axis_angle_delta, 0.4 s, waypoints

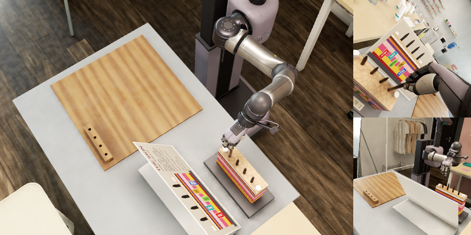R 450 -431 274, 0 0 -100, 1 -100 0, 1, tips 13 33 105, 18 48 105, 3 45 105, -11 41 102. Base. Camera 794 -878 1576, -37 24 -90, 58 81 -2

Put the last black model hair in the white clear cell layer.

position: 0.0 0.0 -0.7; gripper: 0.0; thumb: 0.2 0.9 -0.3; index: -0.1 -0.7 -0.3; middle: 0.0 -0.2 -0.1; ring: 0.0 0.1 0.0
base: 0.0 0.0 0.0
